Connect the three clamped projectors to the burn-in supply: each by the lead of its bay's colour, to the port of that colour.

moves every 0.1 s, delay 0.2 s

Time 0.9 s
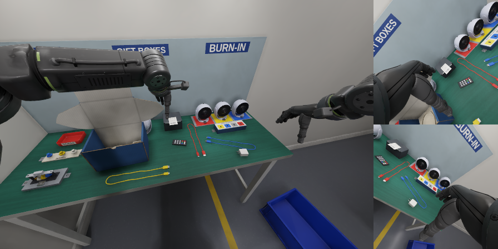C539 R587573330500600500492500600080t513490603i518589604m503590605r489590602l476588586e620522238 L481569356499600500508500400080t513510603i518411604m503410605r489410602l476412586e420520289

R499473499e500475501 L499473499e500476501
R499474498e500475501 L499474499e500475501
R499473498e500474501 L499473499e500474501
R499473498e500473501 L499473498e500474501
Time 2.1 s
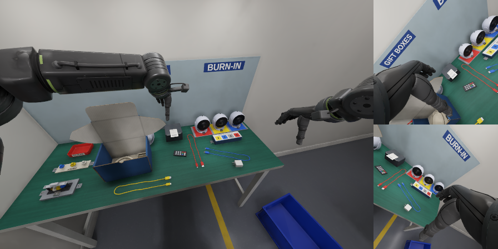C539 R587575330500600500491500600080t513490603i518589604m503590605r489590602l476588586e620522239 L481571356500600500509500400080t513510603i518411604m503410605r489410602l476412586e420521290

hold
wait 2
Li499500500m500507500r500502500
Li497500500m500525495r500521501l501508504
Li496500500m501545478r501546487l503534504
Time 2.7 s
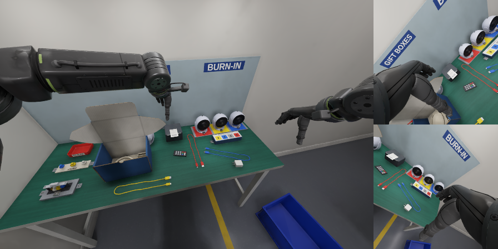C539 R587574330500600500492500600080t513490603i518589604m503590605r489590602l476588586e620522239 L481571356499600500508500400080t513510603i518411604m503411605r489410602l476412586e420521290

Li496500500m502544461r502551465l506553487
Lm501528463r502535454l505545465
Lm500510478r501513466l503524463
Lm501502492r501502487l500503477
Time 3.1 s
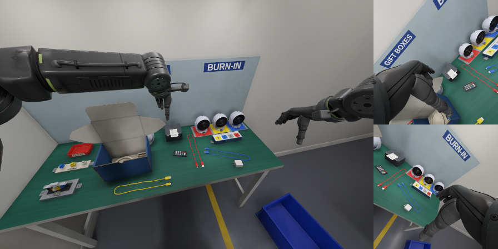C539 R587574330500600500492500600080t513490603i518589604m503590605r489590602l476588586e620522238 L481571356499600500508500400062t513510603i514411604m504459577r491461581l481456584e420521290

Lr500500498l500499490
Lr500500498
Rr500498500 Lm500500499
Ri501500500m501500500r500479500l501492504
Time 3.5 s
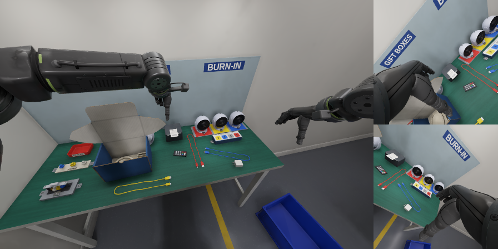C539 R587574330500600500492500600080t513490603i518589604m503590605r489590602l476588586e620522239 L481571356499600500508500400060t513511603i513412604m505463563r492467558l482467552e420521290

Ri502500500r501453487l503466504
Rm502500500r502449465l506447487
Rr502465454l505455465
Rr501489468l503477462
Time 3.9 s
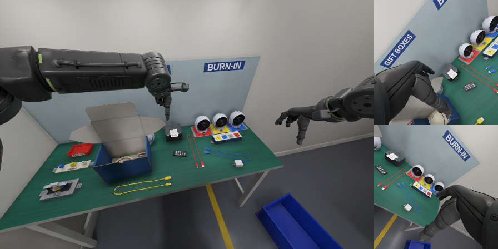C539 R587574330500600500492500600080t513490603i519589604m504590605r490556598l478567592e620522239 L481571356499600500508500400060t513511603i513412604m505463562r492467556l482467550e420521290

Rr501499485l500496475
Rr500500496l500500493
Rr500500498l501500498 B501500499
Rr500500498l501500498 B508497496
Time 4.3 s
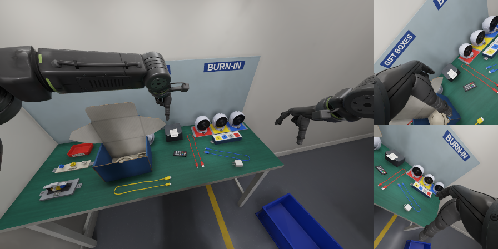C539 R587574330500600500492500600080t513489603i520589604m505590605r492534558l482532553e620522239 L481571356499600500508500400060t513511603i513412604m505463562r492467556l482467550e420521290

Rr500500499l501500498 B520492491
Rl500500499 B532487485
Rl500500499 B540483480
B545481478
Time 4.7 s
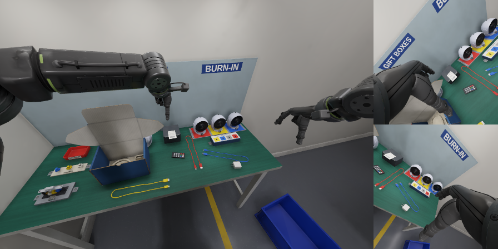C539 R587573331500600500492500600080t513489603i520589604m505590605r492534556l483532551e621522240 L481570357500600501508501400060t513511603i513412604m505463562r492467556l482467550e420521290

B545482478
B540484480
B531487484
B520491490
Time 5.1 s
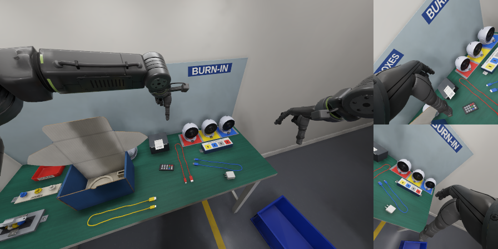C540 R587575330500600499492501600080t513489603i520589604m505590605r492534556l482532550e619522236 L481571356499600499508499400060t513511603i513412604m505463562r492467556l482467550e419521285

hold
hold
hold
hold
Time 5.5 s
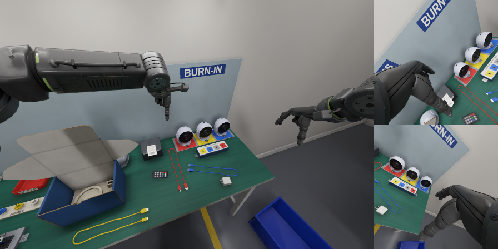C540 R586574329500600500492500600080t513489603i520589604m505590605r492534556l482532550e619522236 L481571355499600500508500400060t513511603i513412604m505463562r492467556l482467550e419520288

hold
hold
hold
hold
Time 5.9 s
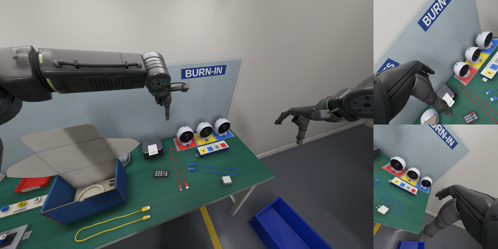C539 R587574330500600500491500600080t513489603i520589604m505590605r492534556l482532550e620522239 L481571357499600500509500400060t513511603i513412604m505463562r492467556l482467550e420521290

hold
hold
hold
hold
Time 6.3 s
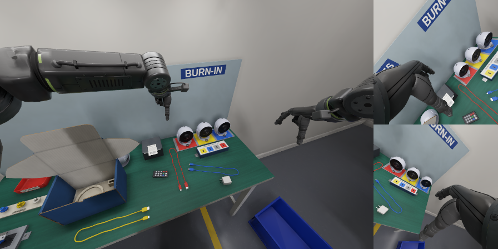C539 R587574330500600500492500600080t513489603i520589604m505590605r492534556l482532550e620522239 L481571356499600500508500400060t513511603i513412604m505463562r492467556l482467550e420521290

hold
Rt500503501i500494501m500497500 L501508498499505500500t500497501i500503501
Rt500509501i500488501m500491500 L502517497497510500500t500492501i500508498
Rt500512501i500486501m500488500 L504528497495516501500t500489497i500512493
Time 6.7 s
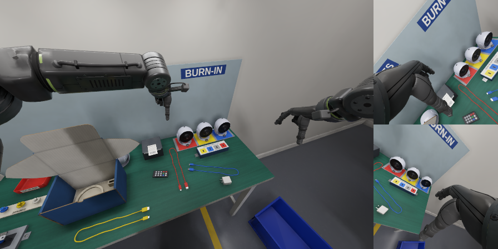C539 R587574330500600500492500600080t513489603i520589604m505590605r492534556l482532550e620522238 L481571356499600500508500400060t513511603i513412604m505463562r492467556l482467550e420521289

Rt500511500i500488500m500488500 L505534498493519501500t500489493i500512489
Rt500511500i500489500m500488500 L507539498493521501500t500489488i500511488
Rt500512500i500489500m500488500 L508540498493522501500t500489489i500510493e499525511
Rt500514500i500489500m500488500 L508541496494523501500t501488492i501510496e500525511
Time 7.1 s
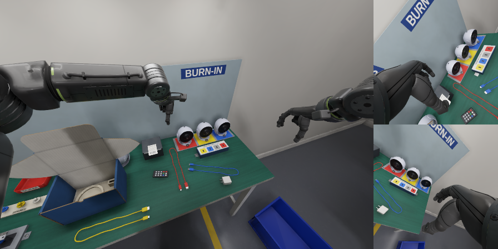C539 R587574330500600500492500600060t513502604i520573606m505577605r492534556l482532550e620522239 L483581356498600494490493401040t513498600i513427597m505463562r492467556l482467550e419526292

Rt500512500i500495500m500488500 L507542496494523500500t501489496i501509499e500527510
Rt500509500i500494500m500495500 L507543495495523499500t501492499i502511500e500529510
Rt500503500m500495500 L507544495496523499500t501489500i501505500
Rt500503500 L507544494497523498500t501492500i501505500
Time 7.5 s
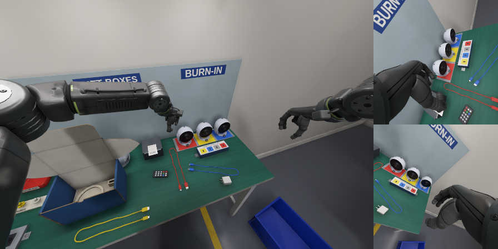C539 R587574330500600500492500600033t513516605i520562606m505562605r492534556l482532550e620522238 L486595355494599487464486408020t514484591i514439591m505463562r492467556l482467550e418534296

Rt501512497i500493498m500492498r500500499l500501499 L506545494498523497500i500503500
Rt500501500i500499500m500499500r500499500l500501500 L506546493500524496500t499501499i500505498r500500499
Ri500501500r500499500 L506547492501524496500t500493496i502515493m500500498r500500498l500500498
Rr500500501l500500501 L506549491502523496500t500501500i500501500m500500501r500500499l501500500e500536503
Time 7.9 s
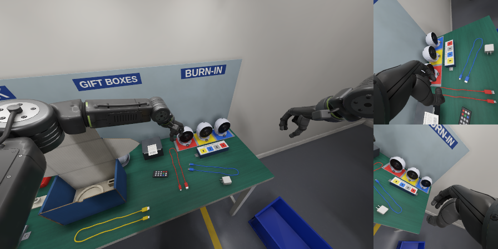C539 R587574330500600500492500600019t513524604i520556605m505557605r492534555l482533550e620522238 L489610353492599485440483422008t515475591i515446592m505463562r492467556l482467550e418545298

L506550490503523496500t501495498i501504499m500500499l500500499e500536501
Rr500501500 L506551489504523495500t500502502i499492504m500500501r500500501l500500501e501538500
L506552488506522494500i499495502
L505553488506521494500
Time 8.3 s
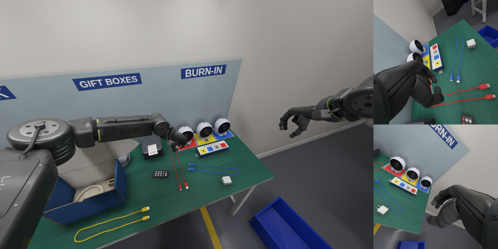C539 R587574330500600500492500600025t513520605i520559605m505559605r492534556l482533550e620522238 L491627351493599489420488441003t515473589i516452590m505463562r492467555l482467549e418557300

L504554488507519494500
L503550490506515495500
L502546492504511497500
L501540495e511528496
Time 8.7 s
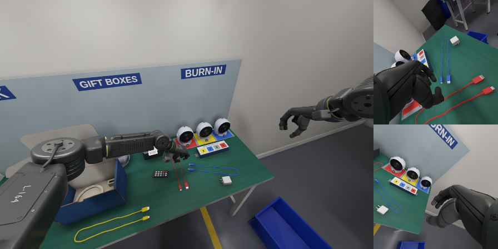C539 R587574330500600500492500600026t513520605i520559605m505559605r492534556l482533550e620522238 L493646348498600497407497462007t515474591i515447592m505464562r492467556l482467550e418572298

L500534497e511521497
L499522498
L499511499501500500500
L499503499
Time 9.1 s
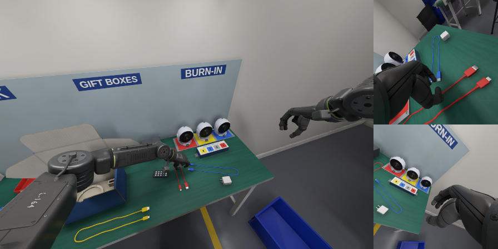C539 R587574330500600500492500600026t513520605i520559605m505559605r492534556l482533550e620522238 L494659346500600499405499469007t515474591i515447592m505464562r492467556l482467550e421583297

hold
hold
hold
hold
R499499498
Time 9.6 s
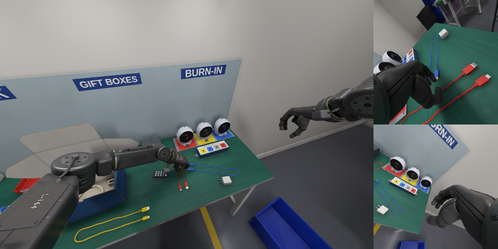C539 R587574330500600500492500600026t513520605i520559605m505559605r492534556l482533550e620522238 L494661346500600500405500469007t515474591i515447592m505464562r492467556l482467550e422585296

R498498497 L498498498
hold
hold
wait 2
L502509497500499499500
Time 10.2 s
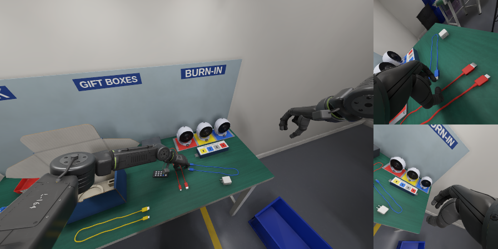C539 R586574329500600500492500600026t513520605i520559605m505559605r492534556l482533550e620522238 L494661346500600500405500469007t515474591i515447592m505464562r492467556l482467550e421585296

L503518496
L503523495
L502520496
L501517497
L500514498
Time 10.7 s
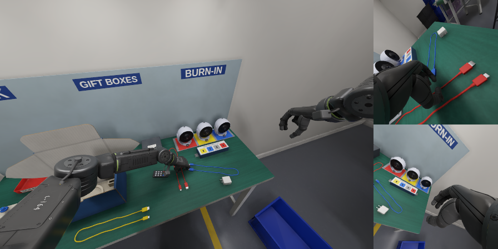C539 R586574329500600500492500600026t513520605i520559605m505559605r492534556l482533550e620522238 L495665346500600500405500468007t515474591i515447592m505464562r492467556l482467550e423588296

L500510499
hold
hold
hold
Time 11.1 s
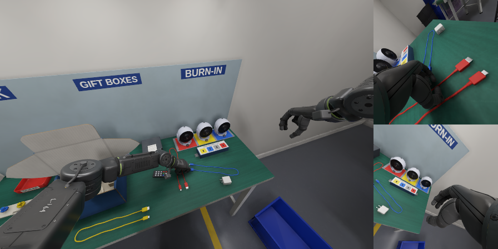C539 R586574330500600500492500600026t513520605i520559605m505559605r492534556l482533550e620522239 L495670346501600500405501468006t515474590i515447591m505464562r492467556l482467550e425591295

L499503499
L499501498t500501502i500499503
L499500498
Li499498503
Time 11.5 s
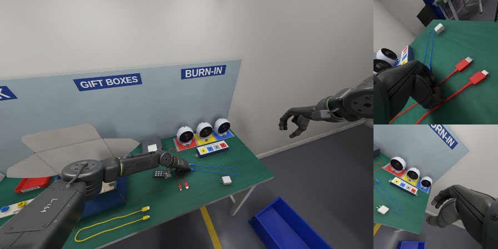C539 R586574330500600500492500600026t513520605i520559605m505559605r492534556l482533550e620522239 L495670346501600500405501468006t515474589i515447590m505464562r492467556l482467550e425592295

hold
hold
Lt500496500i500504501
Li501505500
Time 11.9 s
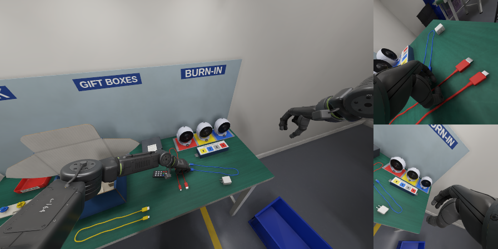C539 R586574330500600500492500600026t513520605i520559605m505559605r492534556l482533550e620522238 L495670345501600500405501468006t515474591i515448591m505464562r492467556l482467550e425591295

Lt500496500
Lt500497500i501505500
Li500504501
L499501499t500497500i500504500
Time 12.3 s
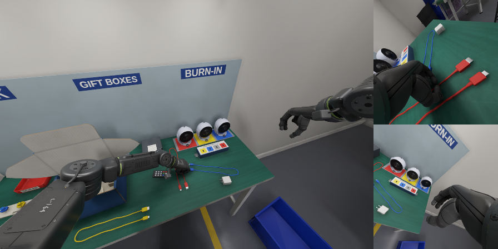C539 R586574330500600500492500600026t513520605i520559605m505559605r492534556l482533550e620522238 L495670345501600500405501468000t514471590i516452591m505464562r492467556l482467550e425591295

Lt500497500i500504500
Lt500496500i500504500
Lt500496500
Li501504499
Lt500499499i500502499
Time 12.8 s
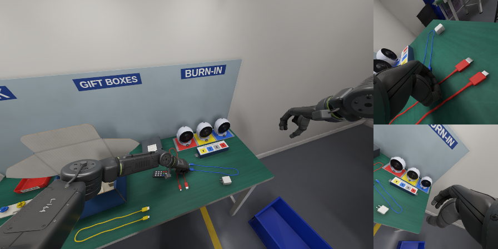C539 R586574330500600500492500600026t513520605i520559605m505559605r492534556l482533550e620522239 L495670345501600500405501468000t515468591i516456592m505464562r492467556l482467550e425591295

Lt501496497i501504497m500500499r500499498l501500499
Lt501495497i501505497m500500497r500500497l501500498
hold
Lm500500497r500500498l500500498
Lt500495498m500500497r500500498l500500498
Lr500500498
Lm500500497r500500498l500500498
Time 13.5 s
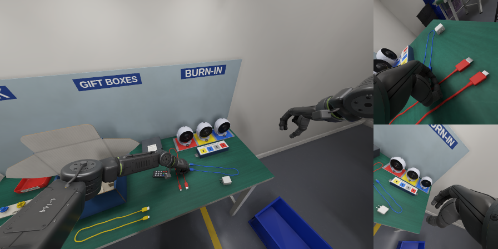C539 R586574330500600500492500600026t513520605i520559605m505559605r492534556l482533550e620522238 L495670345501600500405501468000t515468590i516457591m505463559r492466553l482467548e425591295

R499500499 Lr500500498
R498503500500500503500 L499497498m500500498l500499498
R497506501499500506500 L499492498m500499498r500499498
R495510503498499509500 L499481499e494485505
R494514504498499512500 L499470499l500499499
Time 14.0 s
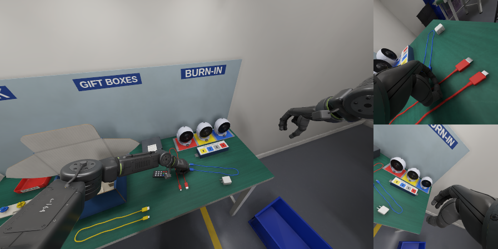C539 R586575330498600500492500600026t513520605i520559605m505559605r492534556l482533550e620522238 L495669345500600500405500468000t515468591i516457592m505463555r492467550l482466545e425591295

R494516505497499514500 L499463498500499499500r500499499
R493517505497499515500 L499458497
R493518505497499516500 L498449496501497497500
R491518505497499516500 L497441495501496495500e475465498
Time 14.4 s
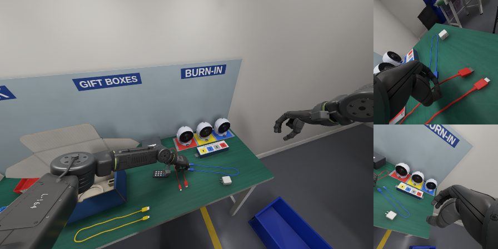C539 R584579331484599496490502600026t513520605i520559605m505559605r492534556l482533550e623528240 L495660345501600500405501468000t515468591i516457592m505462554r492465548l482465544e421585296

R490519505497499516500 L496435493502494493500e473462496
R488519505497498515500 L496432492502494491500e473463493
R487519506497498515500 L495431491502493491500
R484518506497497515500 L495430491501493491500
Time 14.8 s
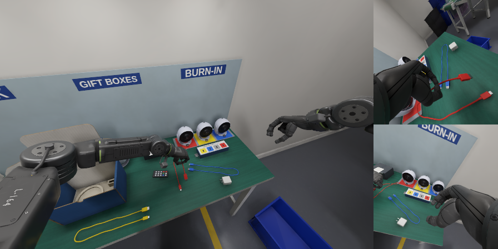C539 R581586333466594492488504599026t513520605i520559605m505559605r492534556l482533550e626538244 L495640344506600503407507463000t515468591i516457592m505462554r492465548l482465544e413573296

R481518507497497515500 L496430491502493491500
R479518507497496515500 L496430491502493491500
R476518507496495515500 L496431491502494491500e480472485
R474518507496495515500 L496431491503494490500e483471485
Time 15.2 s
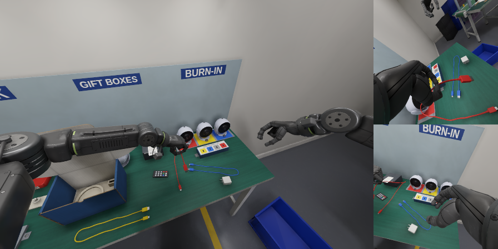C539 R575592336450586487484506599026t513520605i520559605m505559605r492534556l482533550e628550248 L494616341516598506412518456000t515468591i516457592m505462554r492465548l482465544e404562292

R470517508497494515500 L496431491503494490500
R467517508497494514500 L495431490503494490500
R463516508497493514500 L495431489504494490500
R460516507497493513500 L495431489504495490500e487479483
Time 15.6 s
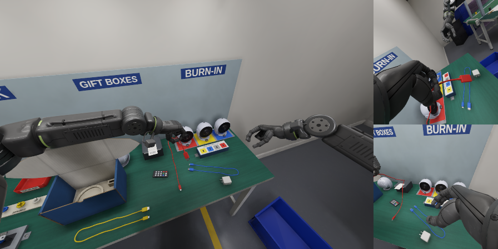C539 R565598339437575479476507597026t513520605i520559605m505559605r492534556l482533550e627569255 L493592339527596512418529450000t515468591i516457592m505462554r492465548l482465544e398552287

R458515507497492513500 L495431489505495489500e488480483
R457514506497492512500 L495431489505495489500e489480483
R455512505497491512500 L495432489506495488500e491482484
R454511504497491511500 L495432488507496488500e492483484
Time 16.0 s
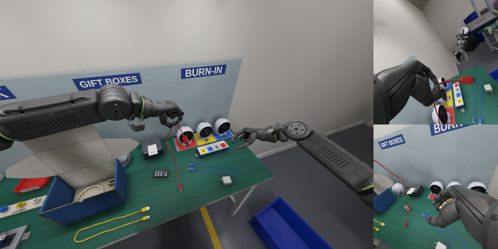C539 R552603342428563470466506594026t513520605i520559605m505559605r492534556l482533550e621585263 L492569336537591519426541446000t515468591i516457592m505462554r492465548l482465544e393544281

R454509503498491510500 L494432487508496488500
R453508502498491509500 L494432487508496488500
R453507501498491509500 L494432486509496487500
R453507501498491508500 L495432486510497487500e496486487
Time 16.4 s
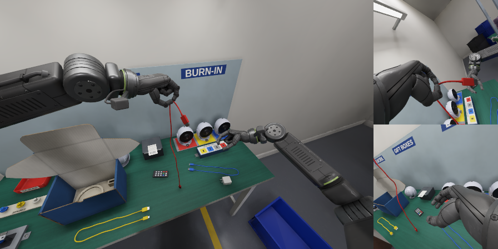C539 R536607343425552460456504589026t513520605i520559605m505559605r492534556l482533550e612596271 L491545333547583528435555447000t515468591i516457592m505462554r492465548l482465544e390538275

R455506500498491508500 L494433485511497487500e496486487
R458505500498492507500 L494435486511497487500e497487488
R466504500499494506500 L495444487510497488500e498490491
R474503500499495504500 L496455489508498490500e500492494
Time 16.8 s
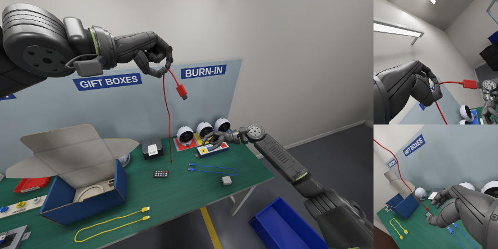C539 R521609343425543450446502584026t513520605i520559605m505559605r492534556l482533550e601603279 L489522329557572539447569451000t515468591i516457592m505462554r492465548l482465544e388533270

R485502499 L498472492
R493500499500499501500 L500486496503500497500
hold
hold
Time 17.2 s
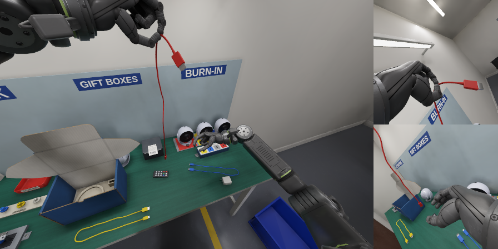C539 R513610343426539445441501581026t513520605i520559605m505559605r492534556l482533550e594606283 L488508326563562546455578456000t515468591i516457592m505462554r492465548l482465544e388530267

hold
hold
hold
L500500498
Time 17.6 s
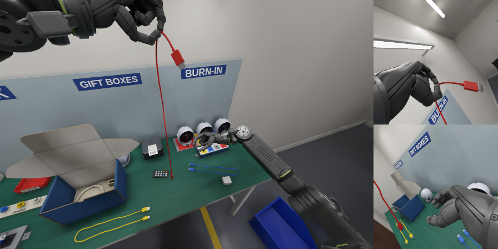C539 R512610343426539446441500581026t513520605i520559605m505559605r492534556l482533550e593607283 L488507326564561547456579457000t515468591i516457592m505462554r492465548l482465544e388530267

hold
R501500499
hold
hold
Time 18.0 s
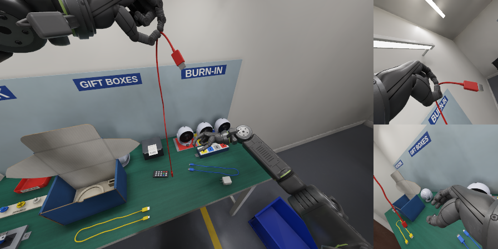C539 R512610343426539446441500581026t513520605i520559605m505559605r492534556l482533550e593607283 L488507326564561547456579457000t515468591i516457592m505462554r492465548l482465544e388530267

hold
hold
hold
hold
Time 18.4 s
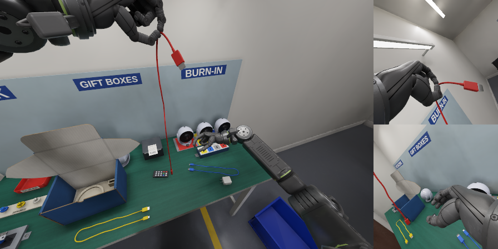C539 R513610343426539446441500581026t513520605i520559605m505559605r492534556l482533550e593607283 L488507326564561547456579457000t515468591i516457592m505462554r492465548l482465544e388530267

hold
hold
hold
hold
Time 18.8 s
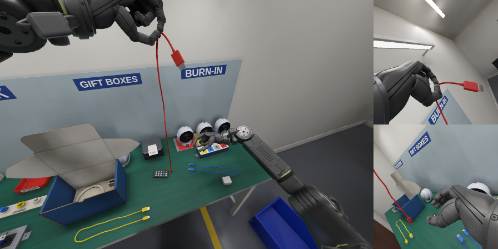C539 R513610343426539446441500581026t513520605i520559605m505559605r492534556l482533550e593607283 L488507326564561547456579457000t515468591i516457592m505462554r492465548l482465544e388530267

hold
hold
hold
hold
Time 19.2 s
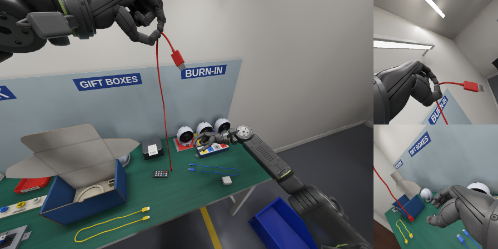C539 R513610343426539446441500581026t513520605i520559605m505559605r492534556l482533550e593607283 L488507326564561547456579457000t515468591i516457592m505462554r492465548l482465544e388530267

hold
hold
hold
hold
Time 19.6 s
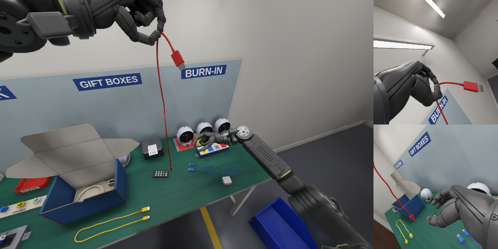C539 R513610343426539446441500581026t513520605i520559605m505559605r492534556l482533550e593607283 L488507326564561547456579457000t515468591i516457592m505462554r492465548l482465544e388530267

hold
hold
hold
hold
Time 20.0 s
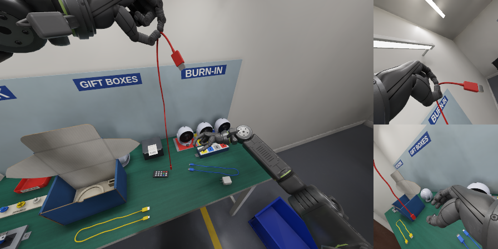C539 R513610343426539446441500581026t513520605i520559605m505559605r492534556l482533550e593607283 L488507326564561547456579457000t515468591i516457592m505462554r492465548l482465544e388530267

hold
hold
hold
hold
